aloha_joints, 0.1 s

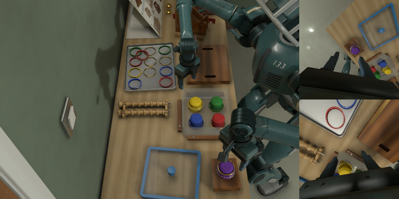R joints 118 49 -114 122 -75 78 -44, 375 -181 85, 0 1 -100, -93 -37 -1, 72. L joints 133 53 -112 90 -65 103 -130, 450 309 247, -1 0 -100, 25 -97 0, 60. Torso joints 255. Base. Camera 816 716 1209, -17 -60 -78, -92 37 -8
[2.313, 0.917, -1.956, 1.577, -1.130, 1.797, -2.269, 0.55, 2.062, 0.849, -1.986, 2.128, -1.315, 1.369, -0.766, 0.65, 0.255, 0.000, 0.000, 0.000]

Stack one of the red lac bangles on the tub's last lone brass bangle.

[2.313, 0.916, -1.957, 1.577, -1.130, 1.797, -2.270, 0.55, 2.035, 0.935, -2.010, 2.046, -1.357, 1.395, -0.920, 0.65, 0.255, 0.000, 0.000, 0.000]
